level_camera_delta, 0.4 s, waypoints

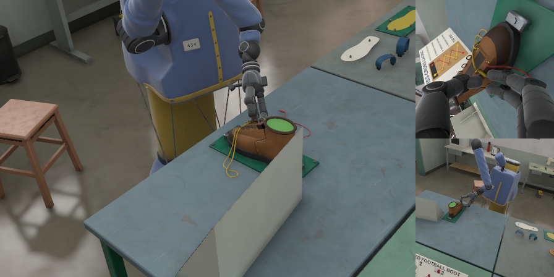R 66 1024 1465, 1 55 -83, 27 80 54, 7, tips 0 -16 159, 15 14 161, -15 13 160. Base. Camera 1911, -5 59 80, 100 9 0

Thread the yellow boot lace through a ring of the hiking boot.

R499503496500500500501t500500500i500500500m500500500 B500500500
